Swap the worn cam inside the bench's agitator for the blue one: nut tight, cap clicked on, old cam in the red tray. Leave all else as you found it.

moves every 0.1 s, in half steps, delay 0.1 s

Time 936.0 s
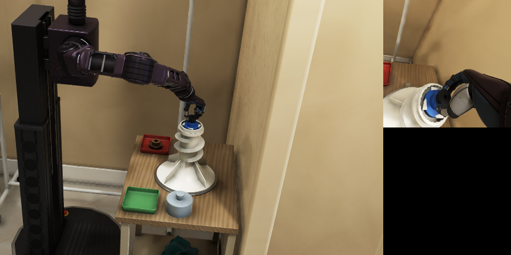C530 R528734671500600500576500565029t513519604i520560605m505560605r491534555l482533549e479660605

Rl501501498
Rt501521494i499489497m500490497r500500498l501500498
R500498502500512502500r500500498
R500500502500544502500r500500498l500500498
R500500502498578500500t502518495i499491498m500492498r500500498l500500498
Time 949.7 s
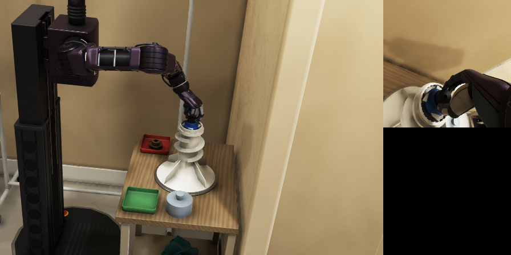C530 R528735672499600501585501448026t512520604i520558605m505559605r492534551l483533546e490657628

R498498498498624500500t502507499i500497500m500498500r500501498l500501499e504472621
R500498498500610500500t502506499i499498500e503496591
R498498500500586500500t501505499m500499500e502506564
R498498500500526500500t501503500i500499500
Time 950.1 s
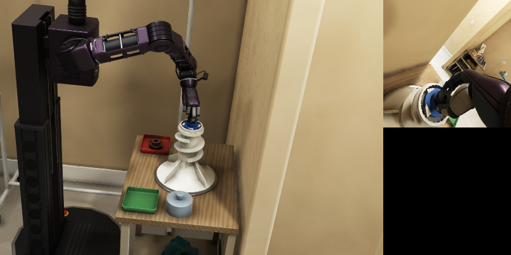C530 R528735672500600500516500401027t512519605i520558606m505559605r492534549l482533544e492650652

R498500500500462500500t501500500i500501500m500501500r500499501l500499500
R498498498500412500500t500498500i500503500m500503500e490472463
R496500500500388500500t500496500i500505500m500505500e491480427
R496500500502376500500t499494500i500507500m500506500r500500502l500500501e494504395
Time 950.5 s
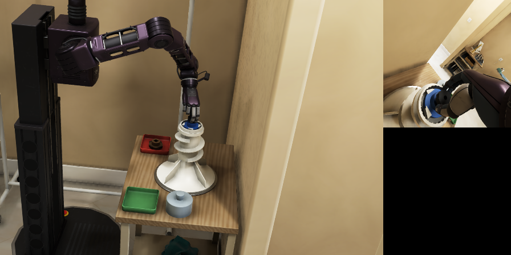C530 R529735671500600500529500404031t514516605i520560606m505560605r492533549l482533544e491647653

R498500502502374500500t499496500r500500503e490520374
R498498504502374500500t500498500m500503500l500501503e482544358
R498498504502374500500t500506500i500495500m500496500r500500504l501500505e469568346
R498498502502376498500t500507500m500495500e457568361
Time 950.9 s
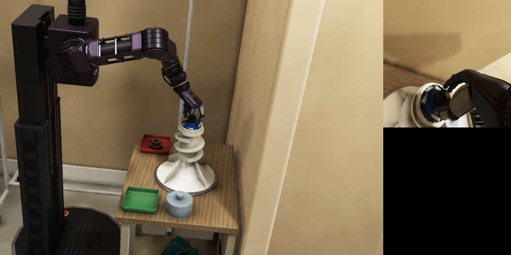C530 R528735672499600500592501462041t513512605i520566606m505566605r492533552l482533546e489650629

R500498498502378498500i500494500m500495500e454542397
R498498500502390498500i500498499m500499499l500500501e464522436
R500498502502408498500t501509498i499495499m500496499r500501500l500500499e474514457
R500498504502444498500t501516496i499491498m500493498r500500498l500500498
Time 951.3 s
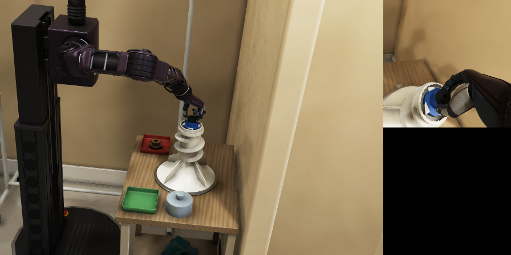C530 R528735671499600499590502544030t513518605i520561606m505561605r492533555l482533550e481659608

R500498504502478498500t502521493i499487497m500489497
Rm500491497r500500497l501500498
Rt501519495l501500498
Rt501516496i499490498m500494498r500500498
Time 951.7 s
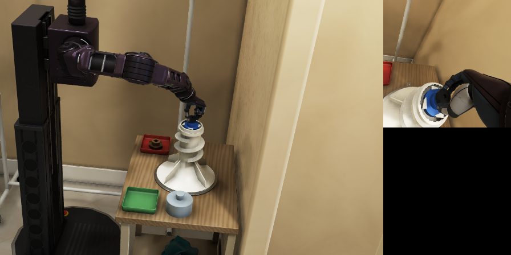C530 R528735671499600500576500565025t513521604i520560605m505559605r492533553l482533548e480660605

R498498504500512500500t501512497i499492499m500495499r500500498l500500498
R496500504498544500500t501509498i499494499m500497499r500500498l500500498
R498500502498578500500t502507499i499496499m500498500r500500498
R498500502500604500500t503504499i499497499m500498499r500501498l500501499
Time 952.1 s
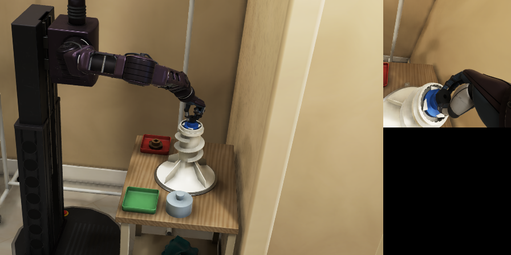C530 R528735671499600500584501555026t511521604i520559606m505559605r492533550l483533545e480662605

R500498502500620500500t504503500m500499500r499501499e541512558
R500500504498626500500i500498500r499502500l500501501e551470599
R498500504498628500500t503506499i500496500m500498500r500501501e547432633
R498498502496628500500t503509498r500501500e534416652
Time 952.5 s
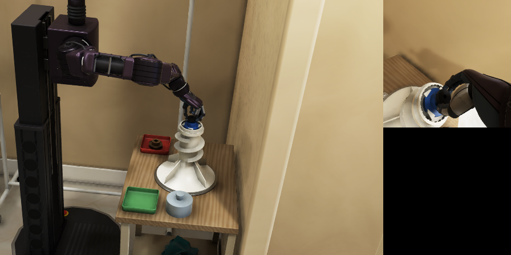C530 R528735671498600501598502480027t512519605i520559605m505559605r492534549l482534545e487663616

R500498500496628500500t503507498l500500499e520432651
R500498500496626500500t503504499i499497499l500500499e509460635
R500496500496620500500t503503499i499498499m500499499e506488609
R500496500496604500500r500500501l500500501e502502581
